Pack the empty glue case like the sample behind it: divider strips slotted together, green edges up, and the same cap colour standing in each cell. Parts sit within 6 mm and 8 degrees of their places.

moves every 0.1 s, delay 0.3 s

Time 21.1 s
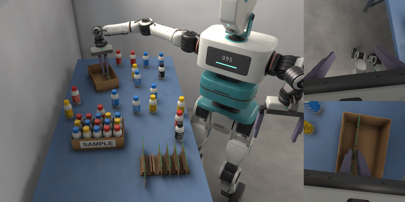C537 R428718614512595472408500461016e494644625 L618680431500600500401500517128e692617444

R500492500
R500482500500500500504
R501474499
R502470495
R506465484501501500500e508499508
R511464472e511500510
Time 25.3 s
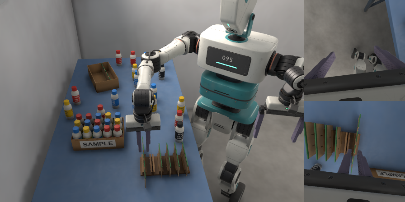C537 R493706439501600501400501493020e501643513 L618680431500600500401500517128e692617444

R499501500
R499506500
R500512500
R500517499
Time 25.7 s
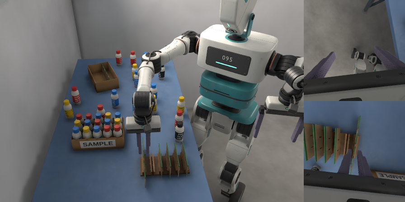C537 R493707438500600500400500493020e501643513 L618680431500600500401500517128e692617444

R499519499
R500517500
R500513500
R500508500
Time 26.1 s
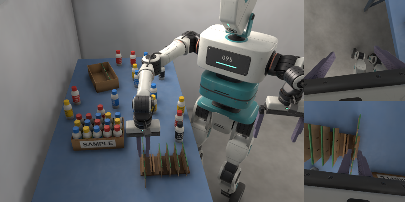C537 R493713438500600500400500493020e501646512 L618680431500600500401500517128e692617444

hold
hold
R500500500500500500480
hold
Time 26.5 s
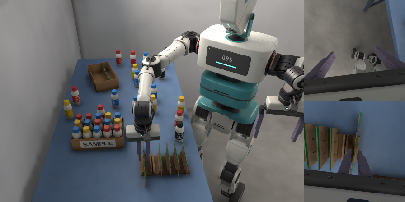C537 R493718438500600500400500493020e501649512 L618680431500600500401500517128e692617444

hold
hold
hold
hold
R500490500
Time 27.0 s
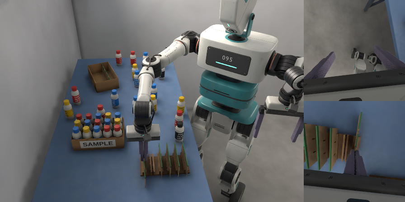C537 R493718438500600500400500493002e501649512 L618680431500600500401500517128e692617444

R499478501
R498465504
R496456509
R493453516
R490454524500499500500
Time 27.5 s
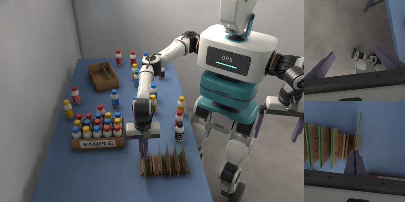C537 R493713438500600500400500493002e501647513 L618680431500600500401500517128e692617444

R486462533500498500500
R483471540500498499500
R480481546501497499500
R478490549501497499500
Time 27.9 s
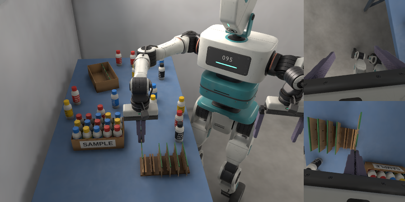C537 R490693445499600499400499492002e494637519 L618680431500600500401500517128e692617444

R478497550501497499500
R478500551
R478500551500498499500
R478500551500497499500
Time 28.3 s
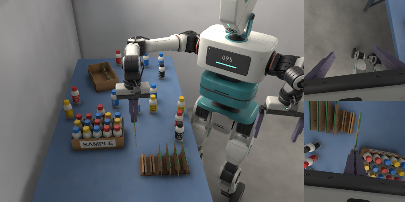C537 R481684464500600499401499488002e482635538 L618680431500600500401500517128e692617444

R478501551501497500500
R478501550501497500500
R478500550500497499500
R478500550500497499500
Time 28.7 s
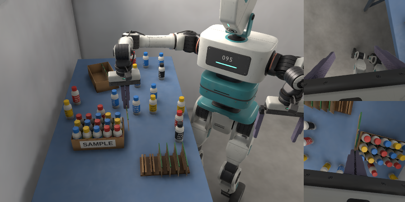C537 R472683486500600498401500484002e475637560 L618680431500600500401500517128e692617444

R479500550
R479500550501498500500
R478500550501497500500
R478500550500497500500
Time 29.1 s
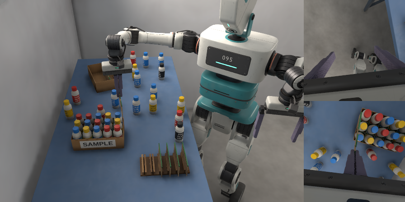C537 R462683509501600497402500479002e474639581 L618680431500600500401500517128e692617444

R478500550500497500500
R478500550500497500500
R478501550500498500500
R478502550500498500500
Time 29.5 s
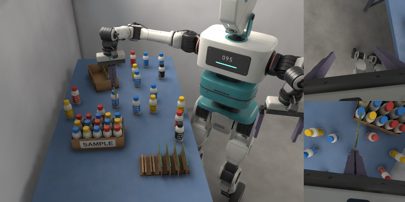C537 R452683531501600497403500476002e478641599 L618680431500600500401500517128e692617444

R478502550501497501500
R478502550501497501500
R478502550500498500500
R478503550500498500500
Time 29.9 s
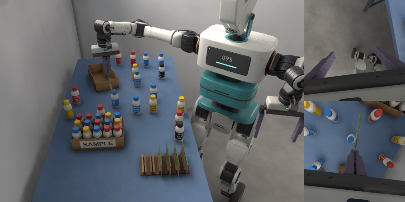C537 R443684553502600496404501472002e484642612 L618680431500600500401500517128e692617444

R478505549500497500500e507503510
R478506549500497501500e505503507
R478507549501497501500e503502505
R478509549501497501500e500500502
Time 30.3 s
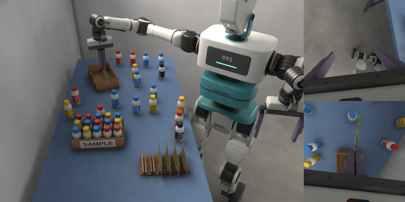C537 R433685575502600496405501468002e489642619 L618680431500600500401500517128e692617444

R479513546e499500498
R482517541501498500500
R487518528
R492517515501499501500
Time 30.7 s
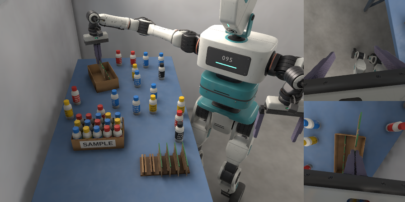C537 R423688597502600495407500463002e491643621 L618680431500600500401500517128e692617444

R496510506
hold
hold
R500500499
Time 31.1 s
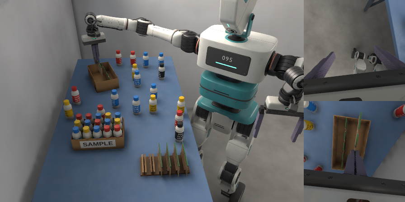C537 R418696610502600496408501461002e490643620 L618680431500600500401500517128e692617444

R500501499
R500505499
R500509499
R500510500
R500509500
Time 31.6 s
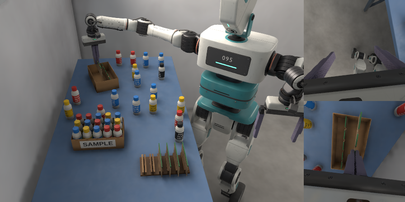C537 R417697611502600496408500461002e490643620 L618680431500600500401500517128e692617444

R500507500
R500506501
R500505501501500501500
R500506500502500501500
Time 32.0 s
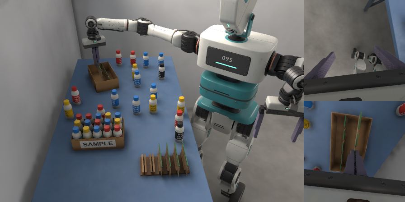C537 R417701611502600496408500461002e490643621 L618680431500600500401500517128e692617444

R500508499502500501500
R500511498502500501500
R501516499
R501520500
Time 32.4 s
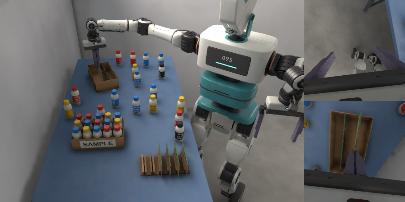C537 R417703611501600498408500461002e491643621 L618680431500600500401500517128e692617444

R500520500
R500519500
R500516500
R500512500
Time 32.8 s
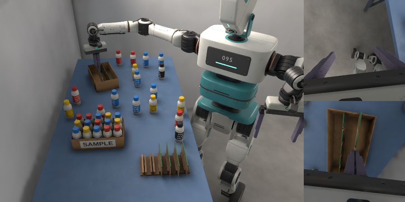C537 R418710610500600500408500461002e492643622 L618680431500600500401500517128e692617444

R500509500
R499506500500500500510
R500503499500500500506
hold
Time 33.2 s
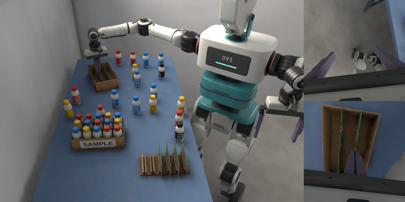C537 R418717610500600500408500461002e492643622 L618680431500600500401500517128e692617444

hold
hold
R500499500
hold
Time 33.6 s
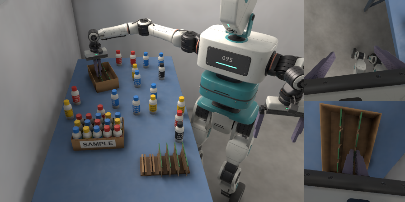C537 R418719610500600500408500461012e491644622 L618680431500600500401500517128e692617444

hold
hold
R500500500500500500510
hold
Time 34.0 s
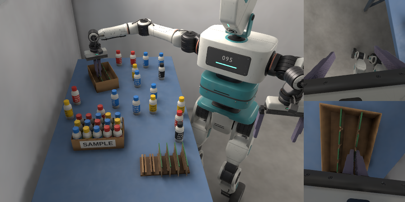C537 R418719610500600500408500461006e491644622 L618680431500600500401500517128e692617444

hold
hold
hold
hold
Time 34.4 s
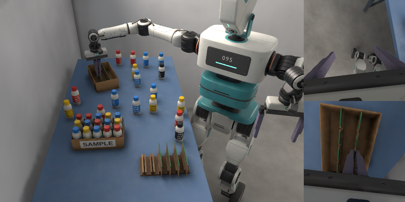C537 R418719610500600500408500461009e491644622 L618680431500600500401500517128e692617444

R500492500
R500483500500500500504
R501476499
R503471495e501502503
R508468485501501500500e503502505
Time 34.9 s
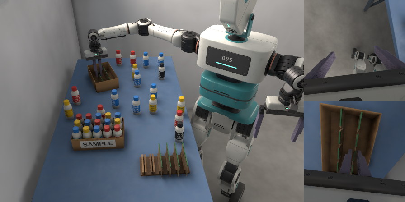C537 R417718610500600500408500461016e491643622 L618680431500600500401500517128e692617444

R514468473e504501505
R520475464500502500500e504500504
R524484457500503499500e502501503
R525492455500503499500
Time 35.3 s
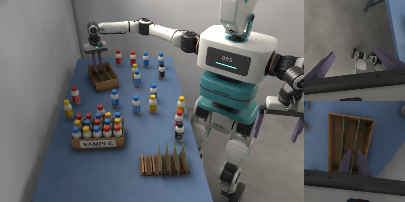C537 R419705607500600500408500462020e493644623 L618680431500600500401500517128e692617444

R525497453499502499500
R526499453499502499500
R526500453499503499500
R526501453
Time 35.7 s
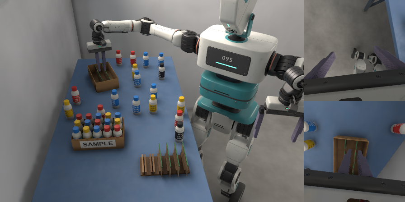C537 R429697589499600501406499465020e494644625 L618680431500600500401500517128e692617444

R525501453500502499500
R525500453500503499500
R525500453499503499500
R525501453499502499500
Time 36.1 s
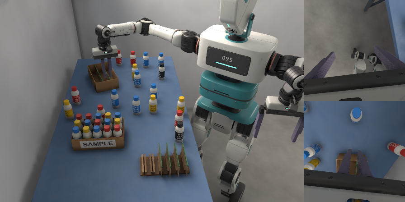C537 R440697569499600500405499469020e492643622 L618680431500600500401500517128e692617444

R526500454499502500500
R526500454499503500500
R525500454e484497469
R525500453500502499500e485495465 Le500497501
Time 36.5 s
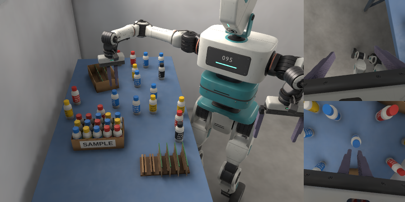C537 R451697548500600501404500472020e485643613 L618680431500600500401500517128e692617444

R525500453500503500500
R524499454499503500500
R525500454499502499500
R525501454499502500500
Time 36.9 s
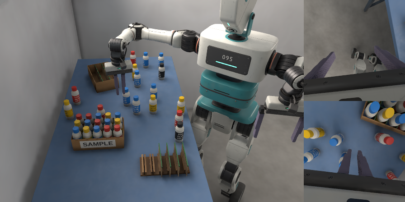C537 R463697527500600501403500476020e478642599 L618680431500600500401500517128e692616444

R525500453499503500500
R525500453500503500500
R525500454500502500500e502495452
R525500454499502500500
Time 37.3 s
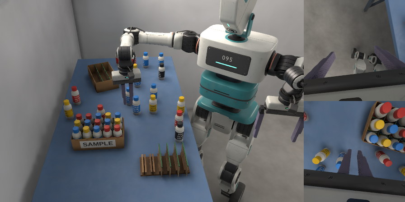C537 R474697507500600500402500480020e474641581 L618680431500600500401500517128e692616444

R525499454499503500500
R525499454499503500500
R525500454499502500500
R525501453499502500500
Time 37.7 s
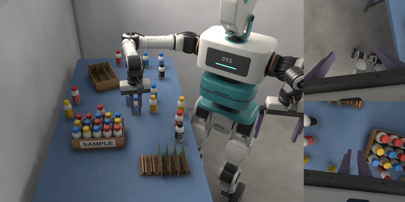C537 R485697486500600501401500484020e475640560 L618680431500600500401500517128e692617444

R525501453499502500500
R525503454499502500500
R524506455499503501500
R522512458
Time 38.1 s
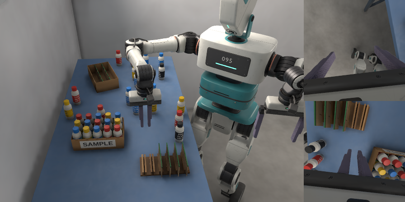C537 R496697466500600501401500488020e481639538 L618680431500600500401500517128e692617444

R519517463499502500500
R512519475
R505518488
R501511496
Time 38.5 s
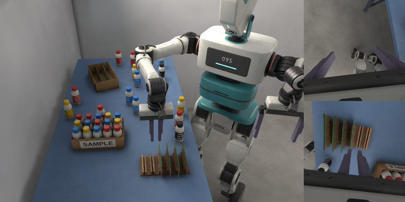C537 R507700446500600501400500492020e494640519 L618680431500600500401500517128e692617444

hold
hold
hold
R500506500
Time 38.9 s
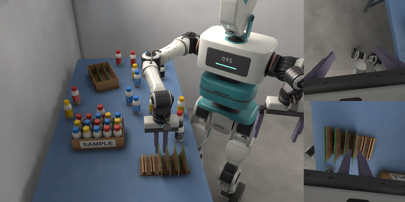C537 R511707439500600500400500493020e500643513 L618680431500600500401500517128e692617444

R500513500
R500518500
R500519500
R500518501
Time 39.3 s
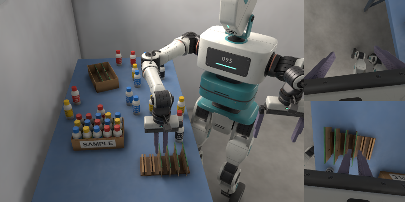C537 R511708439500600500400500493020e500643513 L618680431500600500401500517128e692617444

R500514500
R500508500
R500502500
hold
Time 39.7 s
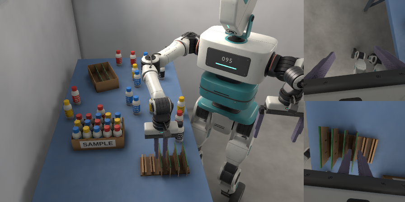C537 R511716439500600500400500493020e500647514 L618680431500600500401500517128e692617444

R500499500500500500480
hold
R500500500
hold
hold
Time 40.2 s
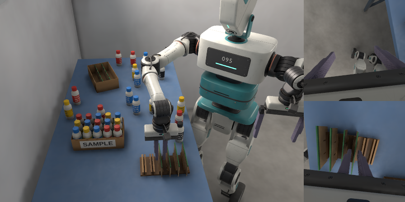C537 R510718439500600500400500493020e500648514 L618680431500600500401500517128e692617444

hold
R500491500
R500479500
R499465501
R497456505500501500500
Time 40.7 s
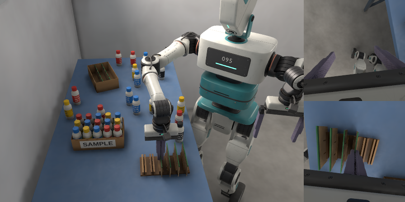C537 R511718439500600500400500493002e500648514 L618680431500600500401500517128e692617444

R494451512500503500500
R491453519500504500500
R485463530500506500500
R480476540501509500500
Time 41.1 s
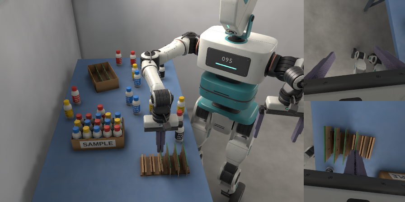C537 R510704440500600499400500493002e499641515 L618680431500600500401500517128e692617444

R477488547501510500500
R476496549500510500500
R475500550500510500500
R475501550501511500500
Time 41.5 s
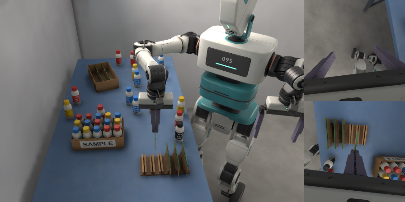C537 R504687453499600499400499503002e490634526 L618680431500600500401500517128e692617444

R475501549501511500500
R476501549501510500500
R476501549500510500500
R475500549500511500500
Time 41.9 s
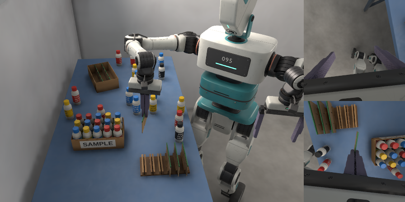C537 R493686474498600498402499519002e478635547 L618680431500600500401500517128e692617444

R475500549501511500500
R475500549501510500500
R475500549500510500500
R476500549500510500500
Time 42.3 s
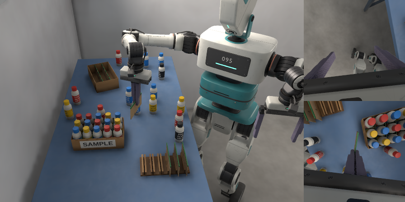C537 R482686496498600497406499534002e474638570 L618680431500600500401500517128e692617444

R476500549500510500500
R475500549500511500500
R475500549500511501500
R475501549500510501500
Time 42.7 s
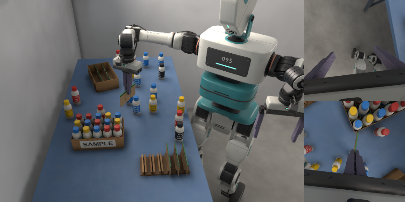C537 R471686518497600497413499549002e476641591 L618680431500600500401500517128e692617444

R476501549500510500500
R476501549500510500500
R475501548500510501500
R475501548500511501500e517507522 Le500500500
